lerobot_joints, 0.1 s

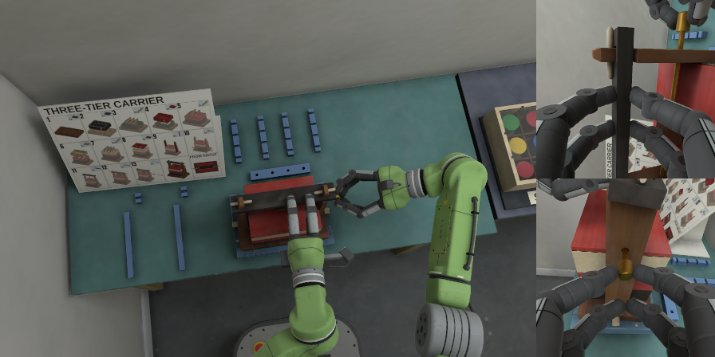R joints 20 -19 78 34 109 -132 33, 486 -123 195, 7 87 -49, 99 0 14, 12, tips 18 -14 146, 18 14 146, -18 7 146, -18 -8 146. L joints -54 -49 62 93 -39 -69 79, 468 -21 270, 96 -7 -29, -29 0 -96, 7, tips 18 9 145, 18 -14 146, -18 -15 145, -18 8 146. Torso joints 773. Base. Camera 268 67 1235, 26 -3 -96, -14 -99 -1
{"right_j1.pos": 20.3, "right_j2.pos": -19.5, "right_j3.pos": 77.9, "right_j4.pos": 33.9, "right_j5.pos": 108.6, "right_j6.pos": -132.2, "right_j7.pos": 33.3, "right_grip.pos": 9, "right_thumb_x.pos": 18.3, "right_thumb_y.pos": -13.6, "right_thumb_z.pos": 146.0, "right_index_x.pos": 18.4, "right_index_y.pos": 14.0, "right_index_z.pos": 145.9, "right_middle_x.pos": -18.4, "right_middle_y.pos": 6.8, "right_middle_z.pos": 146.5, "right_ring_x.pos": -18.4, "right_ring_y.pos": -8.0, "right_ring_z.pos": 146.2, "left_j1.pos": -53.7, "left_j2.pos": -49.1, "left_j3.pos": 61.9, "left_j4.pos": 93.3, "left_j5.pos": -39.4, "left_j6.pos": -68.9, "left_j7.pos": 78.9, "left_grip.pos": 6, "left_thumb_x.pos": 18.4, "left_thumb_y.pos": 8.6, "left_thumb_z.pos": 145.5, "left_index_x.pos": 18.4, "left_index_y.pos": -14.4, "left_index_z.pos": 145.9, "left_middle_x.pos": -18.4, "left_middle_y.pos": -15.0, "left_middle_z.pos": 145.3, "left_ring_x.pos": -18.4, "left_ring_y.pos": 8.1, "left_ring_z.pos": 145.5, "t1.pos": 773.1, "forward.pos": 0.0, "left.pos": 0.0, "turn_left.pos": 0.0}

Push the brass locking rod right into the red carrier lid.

{"right_j1.pos": 21.3, "right_j2.pos": -17.6, "right_j3.pos": 78.0, "right_j4.pos": 31.2, "right_j5.pos": 109.7, "right_j6.pos": -134.7, "right_j7.pos": 35.2, "right_grip.pos": 9, "right_thumb_x.pos": 18.3, "right_thumb_y.pos": -12.6, "right_thumb_z.pos": 146.0, "right_index_x.pos": 18.4, "right_index_y.pos": 13.0, "right_index_z.pos": 145.8, "right_middle_x.pos": -18.4, "right_middle_y.pos": 2.3, "right_middle_z.pos": 145.5, "right_ring_x.pos": -18.4, "right_ring_y.pos": -4.6, "right_ring_z.pos": 145.7, "left_j1.pos": -53.6, "left_j2.pos": -49.1, "left_j3.pos": 62.0, "left_j4.pos": 93.2, "left_j5.pos": -39.1, "left_j6.pos": -68.8, "left_j7.pos": 78.8, "left_grip.pos": 0, "left_thumb_x.pos": 18.4, "left_thumb_y.pos": -15.2, "left_thumb_z.pos": 130.8, "left_index_x.pos": 18.4, "left_index_y.pos": 17.9, "left_index_z.pos": 128.1, "left_middle_x.pos": -18.4, "left_middle_y.pos": 16.1, "left_middle_z.pos": 128.4, "left_ring_x.pos": -18.4, "left_ring_y.pos": -17.8, "left_ring_z.pos": 131.5, "t1.pos": 773.1, "forward.pos": 0.0, "left.pos": 0.1, "turn_left.pos": 0.0}
